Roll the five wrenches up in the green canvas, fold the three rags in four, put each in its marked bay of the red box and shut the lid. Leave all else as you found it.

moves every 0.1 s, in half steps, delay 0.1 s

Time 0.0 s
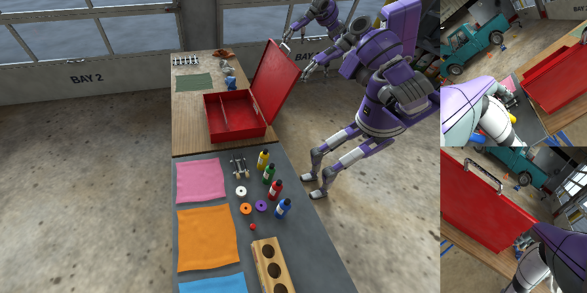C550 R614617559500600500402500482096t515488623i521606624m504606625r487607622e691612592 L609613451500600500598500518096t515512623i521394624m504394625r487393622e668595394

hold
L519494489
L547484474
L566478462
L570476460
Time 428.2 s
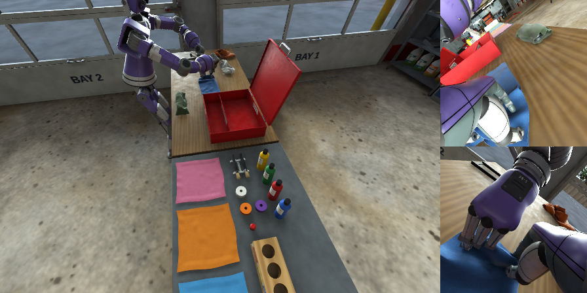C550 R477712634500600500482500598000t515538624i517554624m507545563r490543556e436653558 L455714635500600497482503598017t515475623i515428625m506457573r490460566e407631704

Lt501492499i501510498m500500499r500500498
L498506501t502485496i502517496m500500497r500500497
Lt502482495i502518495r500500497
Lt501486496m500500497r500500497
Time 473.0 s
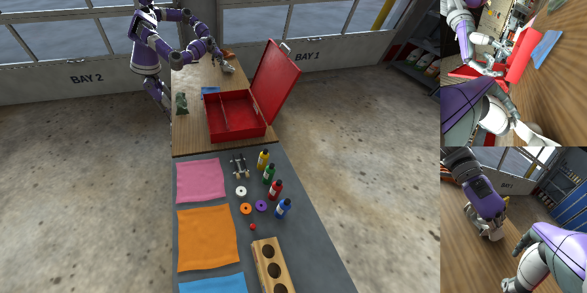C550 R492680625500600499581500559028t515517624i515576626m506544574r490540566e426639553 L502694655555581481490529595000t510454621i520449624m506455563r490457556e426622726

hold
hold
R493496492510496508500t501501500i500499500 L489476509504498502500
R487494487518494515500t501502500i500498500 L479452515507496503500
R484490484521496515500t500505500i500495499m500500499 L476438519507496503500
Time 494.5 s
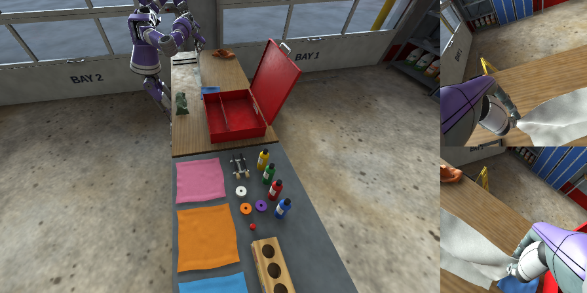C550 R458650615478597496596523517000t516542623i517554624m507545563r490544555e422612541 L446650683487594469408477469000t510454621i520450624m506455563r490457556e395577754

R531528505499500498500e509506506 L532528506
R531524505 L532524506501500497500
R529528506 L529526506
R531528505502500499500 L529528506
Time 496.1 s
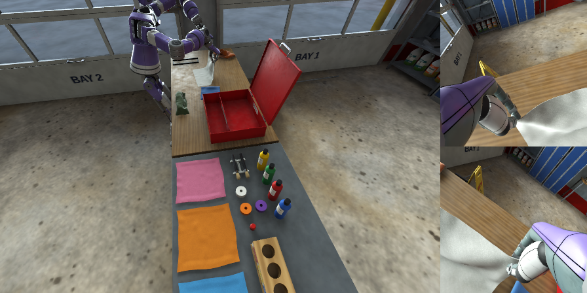C550 R485673620482598497597518518000t516542623i517554624m507545563r490544555e431621552 L473673687491595471407482468000t510454621i520450624m506455563r490457556e410591747

R531522505501500497500e511504514 L532522506501500497500
R531524505501500497500 L531524505501500497500
R532520506 L531520505
R529524506501500497500 L529524506501500497500
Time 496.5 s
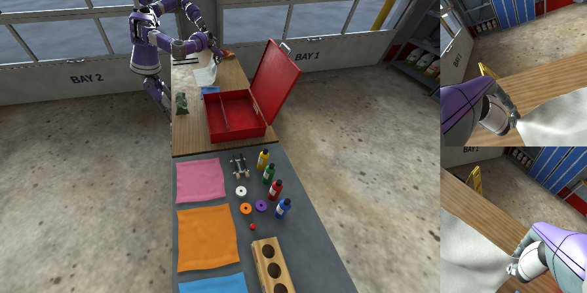C550 R492677621484599497597516518000t516542623i517554624m507545563r490544555e433623555 L480677689493595471407483468000t510454621i520450624m506455563r490457556e413596745

R529518506 L529518506
R528516504 L528516504
R528514504 L528514504
R529514506 L529514506
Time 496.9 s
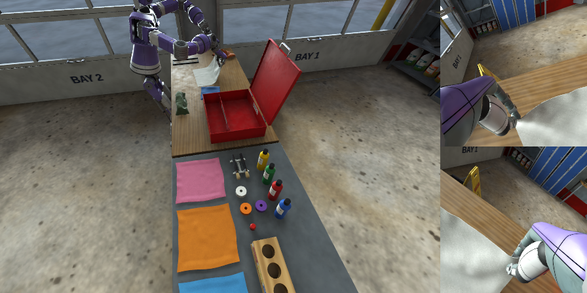C550 R498682622485599497597516518000t516542623i517554624m507545563r490544555e436625559 L486682690494596471406484469000t510454621i520450624m506455563r490457556e416600743

R529514506 L529514506
R528516504 L529516506
R528516504 L528514504
R528514504 L528514504
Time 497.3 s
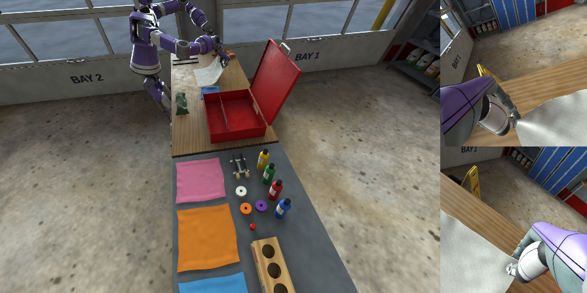C550 R505685623485599498597516518000t516542623i517554624m507545563r490544555e438627564 L493685691494596471406484468000t510454621i520450624m506455563r490457556e419604740

R529514506 L530514503
R528514504 L528514504
R525514503501500497500 L526514505501500497500e512510481
R524510504500500496500 L524512504
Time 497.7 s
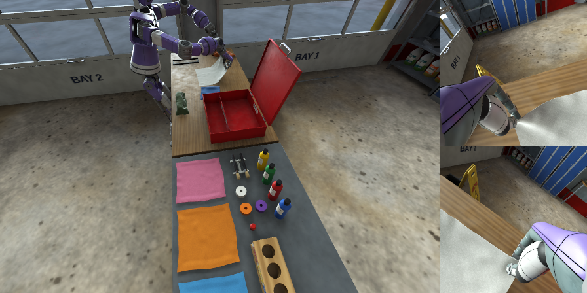C550 R512689624485599498597516518000t516542623i517554624m507545563r490544555e441629569 L499689692494596471406484468000t510454621i520450623m506455563r490457556e421608736

R524510504 L524510504502500496500
R524510504500500496500 L523510503
R523512503501500495500 L524512504501500497500
R524512504 L524512504501500495500
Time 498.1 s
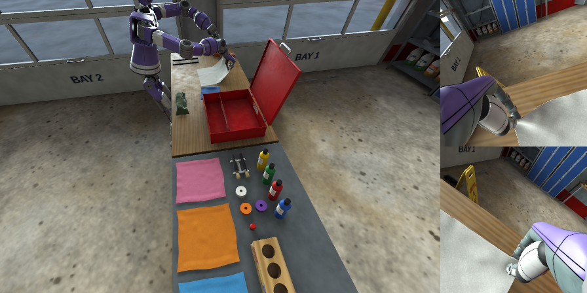C550 R517691625487599497597513518000t516542623i517554624m507545563r490544555e442630574 L505691693496596472406487469000t510454621i520450623m506455563r490457556e423610732

R524512504501502497500e508498521 L524512504
R521510504500500496500 L521510504501498497500
R513506502 L513506502
L504500500501500497500
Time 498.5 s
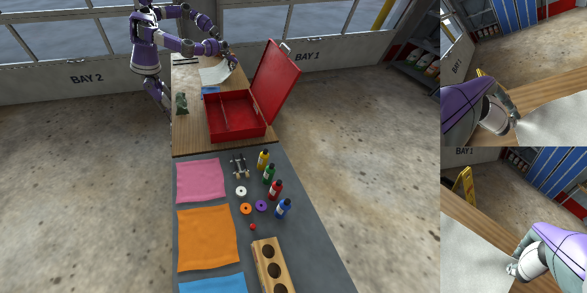C550 R522694626490599498598511518000t516542623i517554624m507545563r490544555e444630578 L510694694498596473406489468000t510454621i520450623m506455563r490457556e425614729

hold
hold
L501500502
hold
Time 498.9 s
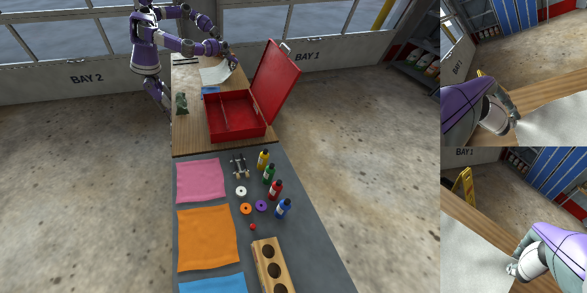C550 R523694626490599498598510518000t516542623i517554624m507545563r490544555e444630579 L510694694499596473406490468000t510454621i520450623m506455563r490457556e425614729

R492494498 L493496500
R479484496 L477486497
R470478493500502500500 L467478496
R465476493 L464476494e488468523
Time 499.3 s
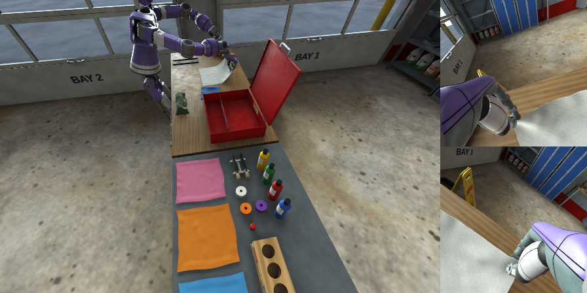C550 R520692626490599498598510518000t516542623i517554624m507545563r490544555e443630576 L508692694499596473406490468000t510454621i520450623m506455563r490457556e424612731

R465478493 L466478495501500502500e489468521
R465478493 L467478496e487472522
R464484494 L462484495e486480523
R461488493502500499500 L459488494e483484522
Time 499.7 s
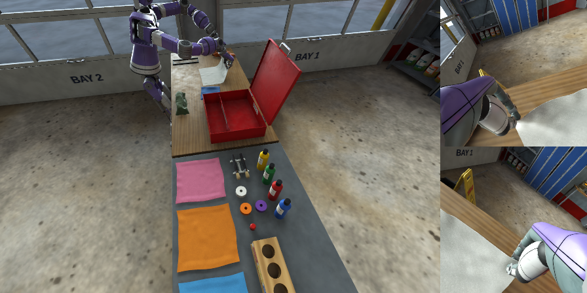C550 R514688624490600498598510517000t516542623i517554624m507545563r490544555e440628568 L502688693499596474406490468000t510454621i520450623m506455563r490457556e421606736

R456498494 L457496491500500500500e485488521
R454500493 L454500490e485492521
R455500492500500500500 L455500492500500500500e486494523
R458496493501500497500 L458496493501500497500e485494521
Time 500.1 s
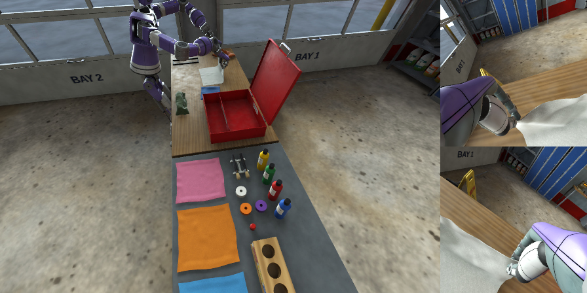C550 R503686623491600499598509517000t516542623i517554624m507545563r490544555e436627560 L491686691499597474406490468000t510454621i520450623m506455563r490457556e418603741

R458504493 L456504494e487500517
R462506495 L463506492501502497500e488502514
R465518496500500500500 L464516494e491510512
R468516494501500497500 L466516495502500499500e493510511
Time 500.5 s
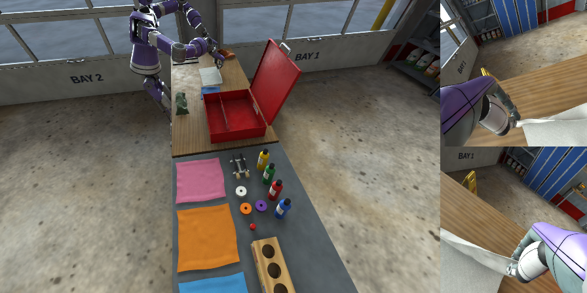C550 R495686621493600499598507517000t516542623i517554624m507545563r490544555e432627554 L483686690501597474406493468000t510454621i520450623m506455563r490457556e415603745

R466514495 L468514494e493510511
R466514495501500497500 L466514495499500498500e492512510
R466518495 L466518495499500498500
R466524495 L467524496
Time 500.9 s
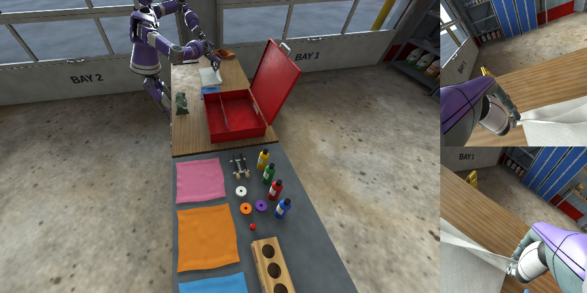C550 R488690620494600499598506517000t516542623i517554624m507545563r490544555e428629550 L476689688502597475405494468000t510454621i520450623m506455563r490457556e413605747

R466530495 L466532495
R468528494 L466530495
R475522497 L474522495
R487512498 L487510498
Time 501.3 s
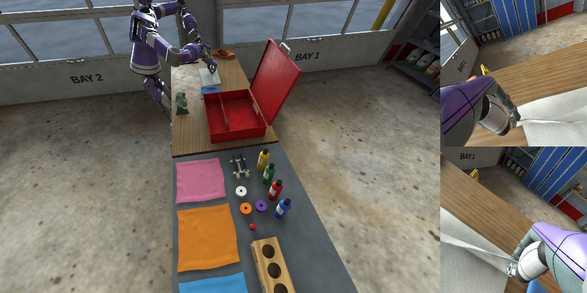C550 R480695619495600500598505517000t516542623i517554624m507545563r490544555e424631547 L468695687503597475405494468000t510454621i520450623m506455563r490457556e412610749

hold
hold
hold
R491506496501500495500 L491506496504500495500
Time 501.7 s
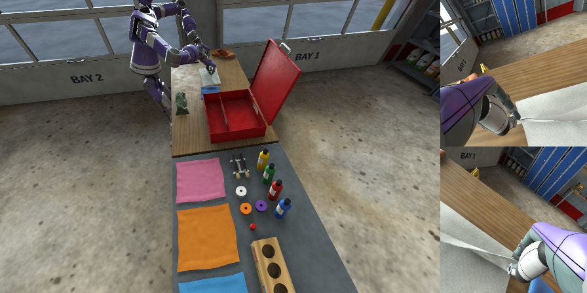C550 R478697618495600500598505517000t516542623i517554624m507545563r490544555e424631547 L466697687503597475405494468000t510454621i520450623m506455563r490457556e411612749

R484510493501500490500 L479512492505500490500e503516498
R480512491502500487500 L473514490504500488500e502522499
R481512492502500487500 L475512489503500486500e499524498
R481512492502500487500 L478512490503500486500
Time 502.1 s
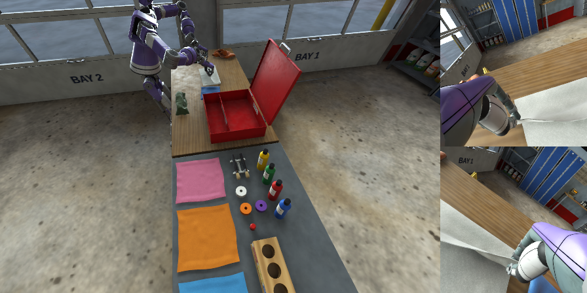C550 R475699617503600501598497517000t516542623i517554624m507545563r490544555e421633545 L462699685510597478405502468000t510454621i520450623m506455563r490457556e412615749

R481512492502500487500 L478514490504500488500
R480514491502500487500 L475516489504500488500
R481512492502500487500 L476512491503500486500e495538499
R482512494502498487500 L479512492504500488500e491540501
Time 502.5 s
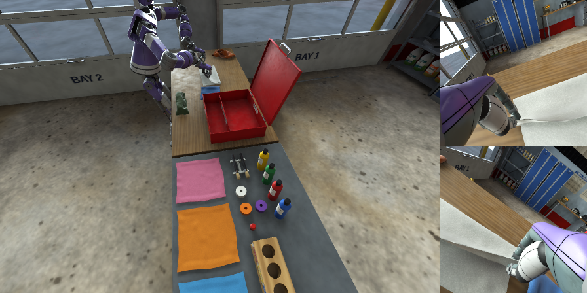C550 R471702615512599502598488517000t516542623i517554624m507545563r490544555e416634542 L457702683520596481406513468000t510454621i520450623m506455563r490457556e411621748

R485514495503500489500 L481514492504500491500e492538498
R487514494502500492500 L484514493502500492500
R485516495501500490500 L482516494504500491500
R485514495501500490500 L482514494503500489500
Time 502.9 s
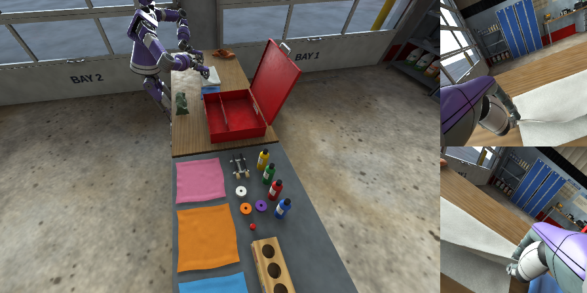C550 R469704614519598503597481517000t516542623i517553624m507545563r490544555e413636540 L453705682526595483407520469000t510454621i520450623m506455563r490457556e410629748

R485514495501500490500 L482514494501500490500e491534496
R487514494501500490500 L482514494502500492500e486536497
R487514494502500492500 L484514496504500491500e488536496
R488512496502500492500 L488514496504500491500e491528494
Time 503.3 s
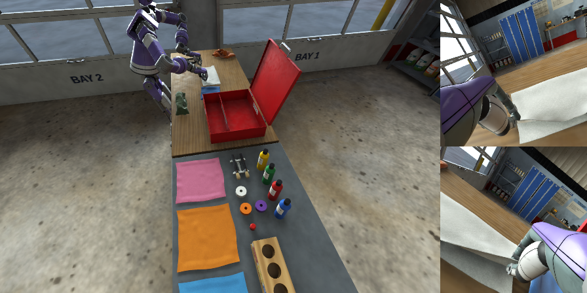C550 R465708613527596505595472517000t516542623i517553624m507545563r490544555e410638539 L449708680533593486409528469000t510454621i520450623m506455563r490457556e408636747

R489514497502500492500 L491514496503500493500
R492512498502500492500 L491512496501500495500
R492514498501500495500 L491514496501500495500
R496508498
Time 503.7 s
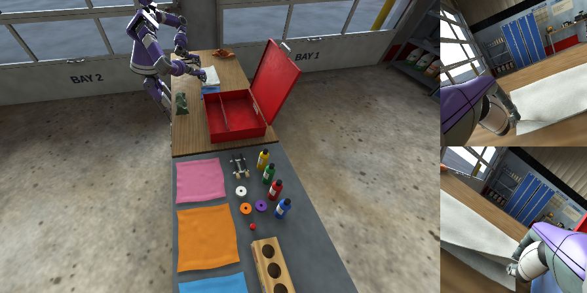C550 R463710612533594506593467517000t516542623i517553624m507545563r490544555e408640539 L447711680538592487411533470000t510454621i520450623m506455563r490457556e407641745

L498502501
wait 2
Li500512494
Rt501511496i502490496m500500502r500499502 Lt506494498i499508496m500500502r500501502
Rt500500499i500499500m500497504r500499505 Lt506504501i498499500m500501507r500501505
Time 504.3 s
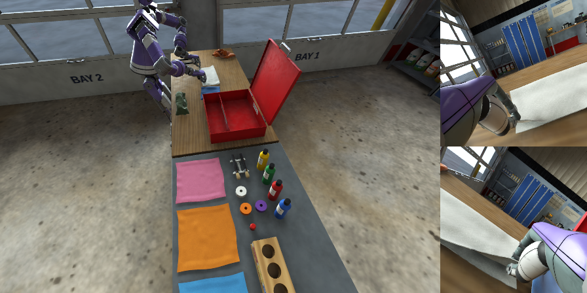C550 R463711612533594506593466517000t516542623i517553624m507545563r490544556e407641539 L447711680539591488411534470000t510454621i520450623m506455563r490457556e406642745

Rt499493501i499506501m500499509r500497507 Lt505511503i497491502m500501507r500503507
Rt499492501i498506501r500499506 Lt507513503i497490502m500500506r500502507
Rt499493501i498506501m500501505r500499505 Lt507511503i497490502m500500505r500501505
Rt500495501i499504501r500499504 Lt502506501r500500503
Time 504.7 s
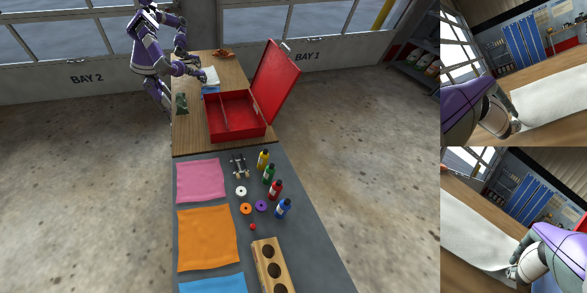C550 R463711612533594506593466517000t515536624i516558625m507543571r490541562e407641539 L447711680539591488411534470000t514463624i516443625m506456570r490460563e406642745

Ri500503500m500500502
Lt499501500i500499500
hold
Rt500498500i499502500 Lt499501500i500498500
Rt500497500i499503500 Lt500503500i500497500
hold
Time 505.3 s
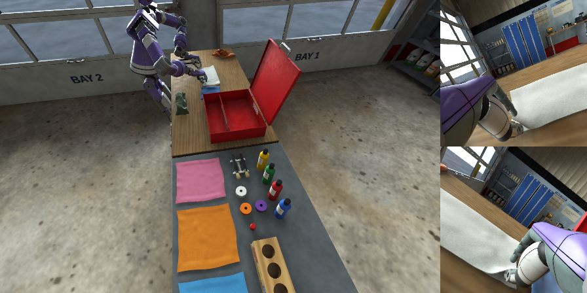C550 R463711612533594506593466517007t515531625i515563625m507544574r490540566e407641539 L447711680539591488411534470007t515469625i515438626m506456574r490460566e406642745

hold
R498500501t500499500i500501500 L499500498i500499500
R495500499t500499500i500501500 L496500498
R489498497t500498500i500502500 L492498498t500501500i500498500e490510503
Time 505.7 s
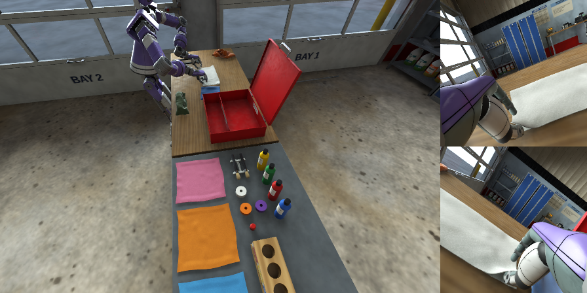C550 R463711612534594506593466517011t515528625i515565625m507544574r490540566e407641539 L447711679539591488411534470011t515472624i516435626m506456574r490460566e406642744

R486496497 L488498500
R485498498i500502500 L488498500
R485498498 L487498498
R486498497t500499500 L489498497t500501500
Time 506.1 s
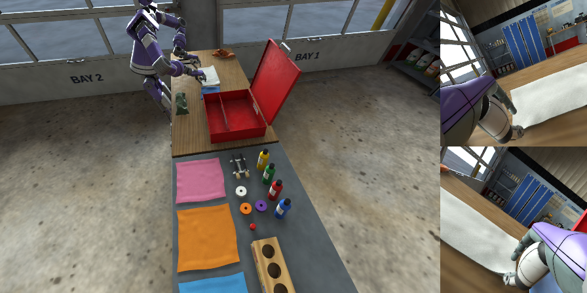C550 R460710611533594506593466517014t515527625i515567625m507544574r490540566e406640538 L445711679539591488411534470012t515473624i516434626m506456574r490460566e405643745

R488498496i500501500 L489498497
R486496497t500498500i500501500 L490496499t500502500i499499500
R489486497499496503500i500501500 L492488498501504502500
R495476499497492507500i500502500 L495478499501510506500i500498500
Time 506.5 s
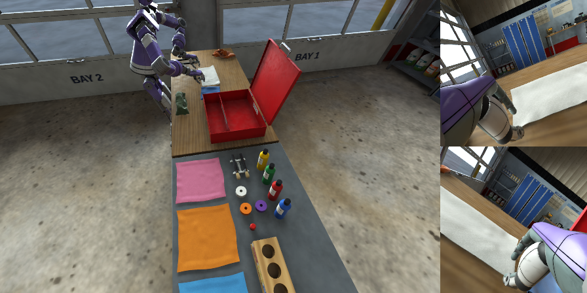C550 R457709610533594506593466517016t515525625i515568625m507544574r490540566e404640536 L442710679539591488411534470014t515474624i515433626m506456574r490460566e404644745

R496472500498492508500 L496472498501512509500t500501500
R495472499498492508500t501498500 L496472498502512511500t500501500i500498500e507464515
R495470499498492508500 L496472498502512511500e508462514
R499470498498490508500t500498500i499501500 L497472495503514510500t500502500e504464514
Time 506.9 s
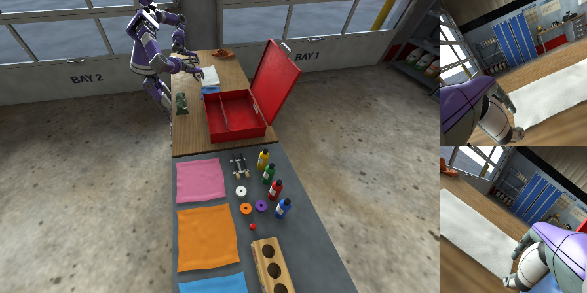C550 R456703610527596506593472523018t515524625i515570625m507544574r490540566e403634534 L441704678531594486406528479016t515475624i515431626m506456574r490460566e405638749

R511472503496484509500i500501500 L500472493505520509500i500499500e504460511
R521474508495478510500t500499500i500502500 L505472490508526509500i500498500e508452509
R527474507495474510500i500501500 L507474489511528510500e511450507
R527472507495474510500t500499500i500501500 L509472488511528510500t501502500i500498500e512446504
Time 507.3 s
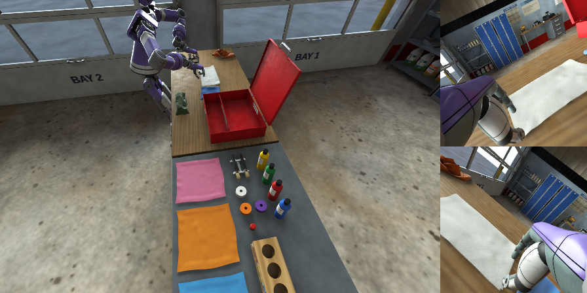C550 R458697611520598506591480537020t515522625i515571625m507544574r490540566e404628532 L441698676523596486403522496018t515477624i515430626m506456574r490460566e406629751

R527472507495474510500i500501500 L507474489511528510500e511446503
R527472507495474510500t500498500 L507472489510530508500t500502500i500499500e509444499
R527472507495474510500i500501500 L508474486511530510500i500499500e510446497
R527472510494474509500i500501500 L509472488511528510500t500502500i500498500e507452496
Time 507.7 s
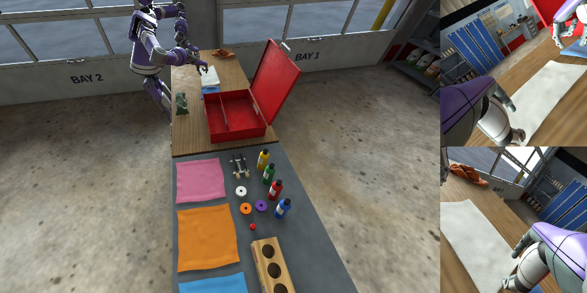C550 R464691612511599505583488555022t515521625i515572625m507544574r490540566e406624532 L442692674513599490403515519021t515479624i515428626m506456574r490460566e409617752

R527472510494474509500i500501500 L509472488511528510500e508452493
R527474510495474510500t500499500i500502500 L506474487511530510500e510446489
R526472508495474510500i500501500e530480515 L508474486511530510500t500501500
R524474509496476509500 L507476489510526508500e509450483
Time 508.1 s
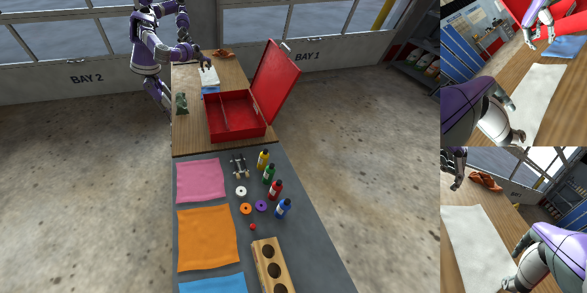C550 R469685614504600501571497571024t515520624i515574625m507544574r490540566e411621534 L443687671504600496409505541024t515480624i515426626m506456574r490460566e411606750

R516484504499486505500 L505484492506516506500e502474492
R504496502499494503500 L501494497
L500498500
hold
